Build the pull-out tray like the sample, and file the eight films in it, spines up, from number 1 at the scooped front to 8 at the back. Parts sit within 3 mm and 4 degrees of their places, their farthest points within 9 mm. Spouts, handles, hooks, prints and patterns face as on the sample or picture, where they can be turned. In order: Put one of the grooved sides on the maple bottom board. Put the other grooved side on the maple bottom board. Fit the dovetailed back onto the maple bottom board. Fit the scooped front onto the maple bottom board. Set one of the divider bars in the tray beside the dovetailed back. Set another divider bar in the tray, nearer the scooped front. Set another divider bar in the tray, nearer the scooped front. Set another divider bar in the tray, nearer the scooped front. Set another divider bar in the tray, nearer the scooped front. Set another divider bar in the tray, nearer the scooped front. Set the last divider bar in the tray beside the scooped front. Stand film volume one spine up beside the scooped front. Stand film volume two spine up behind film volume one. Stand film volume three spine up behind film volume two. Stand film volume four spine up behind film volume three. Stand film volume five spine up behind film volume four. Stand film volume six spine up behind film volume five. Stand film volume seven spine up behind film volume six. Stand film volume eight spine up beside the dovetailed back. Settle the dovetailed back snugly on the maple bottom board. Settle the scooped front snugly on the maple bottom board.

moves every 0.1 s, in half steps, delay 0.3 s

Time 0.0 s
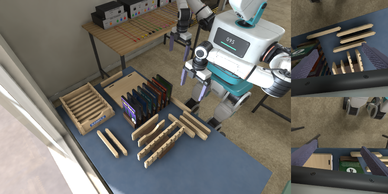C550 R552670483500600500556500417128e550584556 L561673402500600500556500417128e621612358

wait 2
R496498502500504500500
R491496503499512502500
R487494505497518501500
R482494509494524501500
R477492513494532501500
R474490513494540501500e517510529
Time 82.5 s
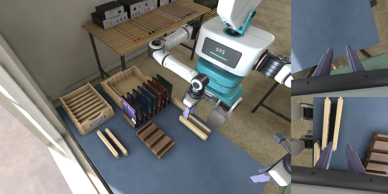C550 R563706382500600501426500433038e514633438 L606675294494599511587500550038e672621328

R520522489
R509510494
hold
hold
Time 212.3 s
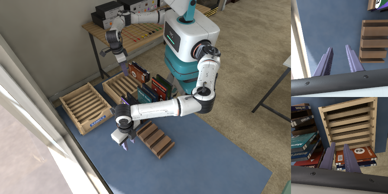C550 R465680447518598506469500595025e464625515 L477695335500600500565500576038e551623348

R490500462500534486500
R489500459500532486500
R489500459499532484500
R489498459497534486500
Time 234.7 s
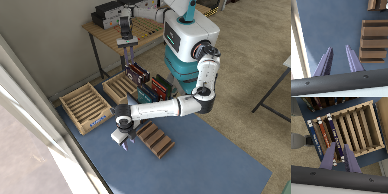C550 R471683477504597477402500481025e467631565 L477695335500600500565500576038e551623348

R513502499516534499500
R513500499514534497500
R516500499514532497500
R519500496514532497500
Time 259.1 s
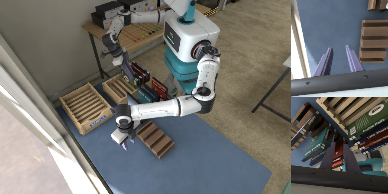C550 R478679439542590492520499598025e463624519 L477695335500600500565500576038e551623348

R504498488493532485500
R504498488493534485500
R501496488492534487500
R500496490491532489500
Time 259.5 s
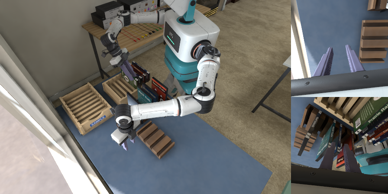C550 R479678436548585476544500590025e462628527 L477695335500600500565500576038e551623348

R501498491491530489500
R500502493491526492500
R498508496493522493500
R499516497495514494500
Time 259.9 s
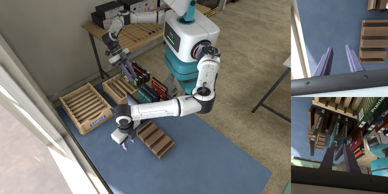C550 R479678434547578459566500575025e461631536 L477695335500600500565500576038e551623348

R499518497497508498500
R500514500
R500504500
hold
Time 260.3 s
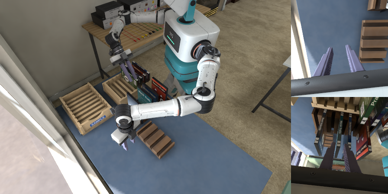C550 R479680433544573448576500565025e462634542 L477695335500600500565500576038e551623348

hold
R505508493
R510518485
R519532476
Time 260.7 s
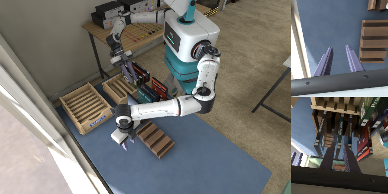C550 R479681433544573448576500564025e462634542 L477695335500600500565500576038e551623348

R526544469
R528548466
R528546466
R529544469
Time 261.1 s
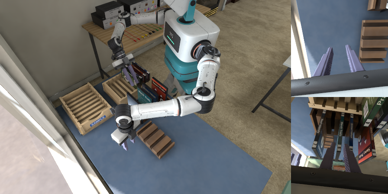C550 R483688428544573448576500565025e462637537 L477695335500600500565500576038e551623348

R525542471
R524540473
R521536473
R518528478
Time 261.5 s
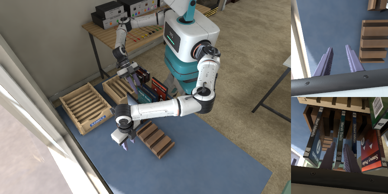C550 R489698421544573448576500565025e463642530 L477695335500600500565500576038e551623348

R512520486
R505510493
hold
hold
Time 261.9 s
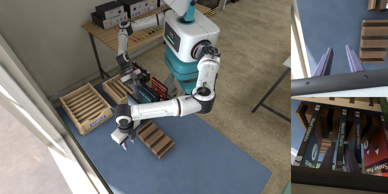C550 R493704416544573448576500565025e464645526 L477695335500600500565500576038e551623348

R502500501500500500485
hold
hold
hold
hold
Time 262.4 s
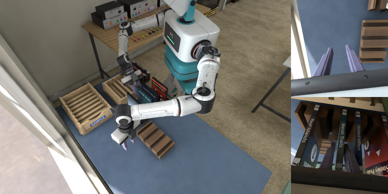C550 R493705416544573448576500565025e464646525 L477695335500600500565500576038e551623348

hold
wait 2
R500488500
R500472500
R498446499
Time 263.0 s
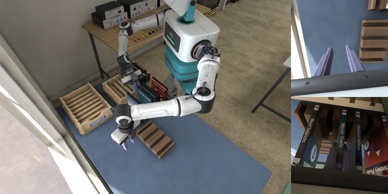C550 R493705416544573448576500565014e464646525 L477695335500600500565500576038e551623348

R498424499
R500408500
R500396500
R499390502500496500500
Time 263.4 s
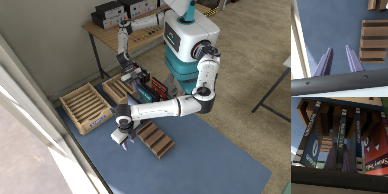C550 R493696416544573448576500564014e463640526 L477695335500600500565500576038e551623348

R501390503502492501500
R501392506505486503500
R500396507507478507500
R498404511508470510500
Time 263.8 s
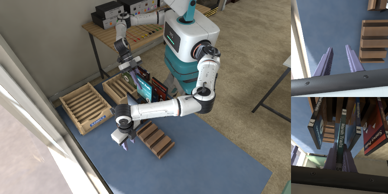C550 R493673416544574449575500566014e462627525 L477695335500600500565500576038e551623348

R495418514509468511500
R491446516510466514500
R489472519510466514500
R487488523508466513500
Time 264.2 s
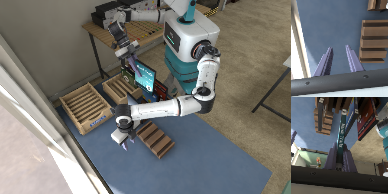C550 R493651418548579462562500579014e466614515 L477695335500600500565500576038e551623348

R482498526505466513500
R480504530504468515500
R477504530505468518500
R476502532505466518500
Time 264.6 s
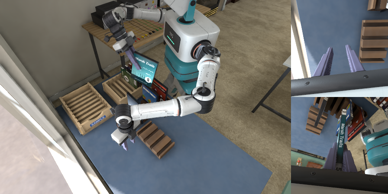C550 R490645423547586481538500592014e470608506 L477695335500600500565500576038e551623348

R476502532503466517500
R473502532501466516500
R473502532501466516500e507474507
R473502532499468516500e506464516
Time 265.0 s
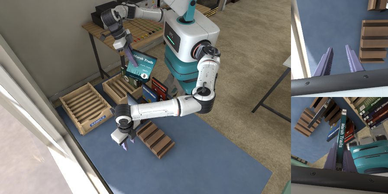C550 R485645430539592495513500599014e472605504 L477695335500600500565500576038e551623348

R473500532499468516500e506466523
R474500531497466515500e501476523
R474500531496466517500e500476529
R474500531496466517500e501474534
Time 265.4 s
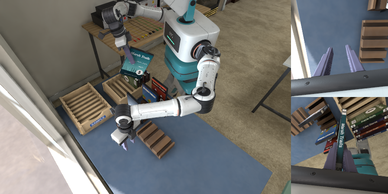C550 R479646437527596503488500599014e473599507 L477695335500600500565500576038e551623348

R474500531494466515500e498480535
R475500529494466513500
R474500528494468513500
R474500528491468513500
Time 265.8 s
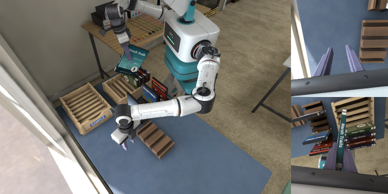C550 R473646444513599506462500592014e473594514 L477695335500600500565500576038e551623348

R475500529491466513500
R476500527489466512500
R476498525490466510500
R477498526489466509500
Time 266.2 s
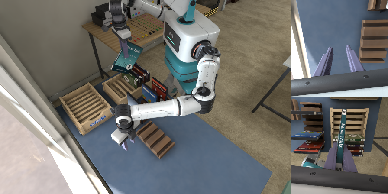C550 R467646450502600501439500579014e471594524 L477695335500600500565500576038e551623348

R477500526489468509500
R479500524486468510500
R481498521487466508500
R485498519485466507500
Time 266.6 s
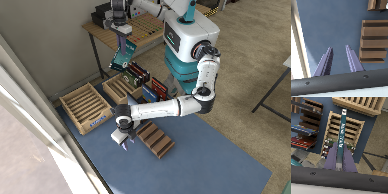C550 R462646456494599492420500561014e469597536 L477695335500600500565500576038e551623348

R487498515485466507500
R489498512485466504500
R492498509486466503500
R495498507484466501500
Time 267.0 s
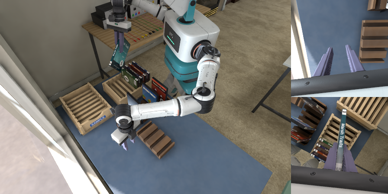C550 R458646461491597479407500538014e468602548 L477695335500600500565500576038e551623348

R499498504483468503500
R501498503484468501500
R502498501483466500500
R504498498484466499500
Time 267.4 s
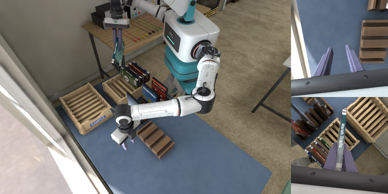C550 R457646463496594466401500512014e467609557 L477695335500600500565500576038e551623348

R507498497484466499500
R507500497485466497500
R506506499483466496500
R506524499485466494500
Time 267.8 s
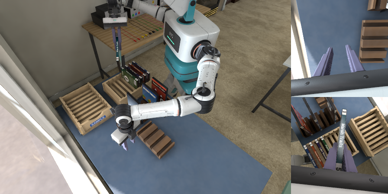C550 R457645462506589454401500486014e467615561 L477695335500600500565500576038e551623348

R506546499485466494500
R508572498486466493500
R507592500486468493500
R507602500487470494500
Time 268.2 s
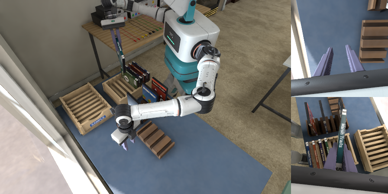C550 R459649462523582448408500461014e467624563 L477695335500600500565500576038e551623348

R506602502490474493500
R506594502493480495500
R504582501497488498500
R502558501
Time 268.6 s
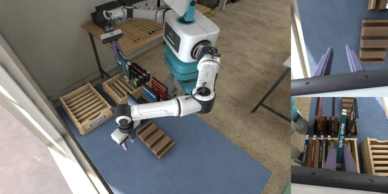C550 R460669462540575447420500440014e467639562 L477695335500600500565500576038e551623348

R500534500
R500514500500500500500
R500504500
hold
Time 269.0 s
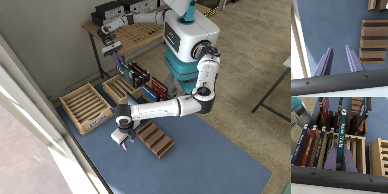C550 R461685462546572448425500434014e468645562 L477695335500600500565500576038e551623348

hold
R500506500
R500514500
R501516498
R503516495
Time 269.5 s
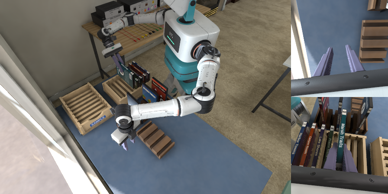C550 R461687462546572448425500434014e468646562 L477695335500600500565500576038e551623348

R502520497
R500522500498498499500
R499522502497500498500
R499522502
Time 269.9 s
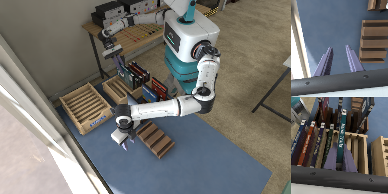C550 R461690462546572448425500434014e468648561 L477695335500600500565500576038e551623348

R498520503498500499500
R499518502
R500518500
R499516502
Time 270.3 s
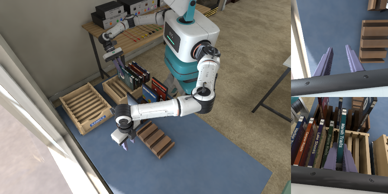C550 R461695462547571447425500434014e469650562 L477695335500600500565500576038e551623348

R499508502
hold
R500500500
hold
